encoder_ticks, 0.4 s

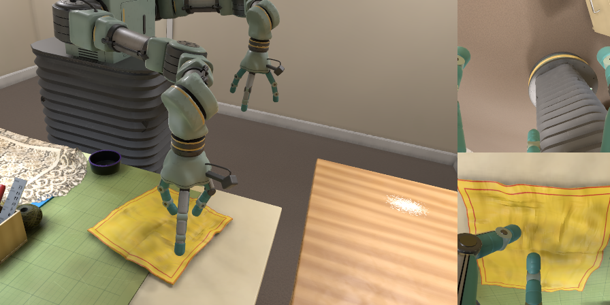R joints 85 7 83 65 -44 -116 99, 521 -545 810, 0 0 -100, -66 -75 0, 90, tips 0 -25 147, 94 55 129, -22 12 147. L joints 100 6 -95 78 -114 107 -52, 521 -34 877, 0 0 -100, 0 -100 0, 142, tips 0 82 147, 71 -41 147, -71 -41 147. Torso joints 231. Camera 719 -1047 1273, -21 84 -50, 95 30 10
3020,2129,2995,2783,1552,726,3171,90,0,-25,147,94,55,129,-22,12,147,3189,2111,969,2935,757,3267,1454,142,0,82,147,71,-41,147,-71,-41,147,231

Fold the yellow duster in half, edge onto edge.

3033,2157,3016,2716,1514,760,3350,90,0,-24,147,95,55,129,-22,12,146,3189,2110,969,2935,756,3267,1454,142,0,82,147,71,-41,147,-71,-41,147,231
